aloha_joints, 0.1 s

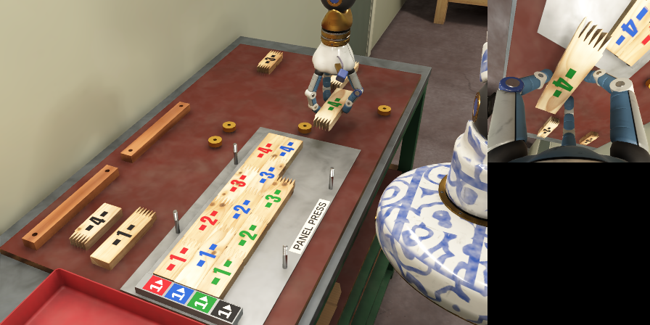R joints 78 40 59 114 -45 52 6, 415 -222 101, 1 -1 -100, 100 -2 1, 53, tips 0 -36 147, 28 17 146, -29 17 146. Torso joints 562. Base. Camera 89 835 722, 38 -72 -58, -90 -44 -3
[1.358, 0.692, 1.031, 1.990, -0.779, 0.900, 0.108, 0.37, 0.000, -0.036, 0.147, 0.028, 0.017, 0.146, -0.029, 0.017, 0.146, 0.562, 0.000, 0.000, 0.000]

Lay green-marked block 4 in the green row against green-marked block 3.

[1.276, 0.625, 1.065, 2.103, -0.735, 0.841, 0.231, 0.27, 0.000, -0.030, 0.145, 0.024, 0.013, 0.145, -0.025, 0.013, 0.145, 0.562, 0.000, 0.000, 0.000]
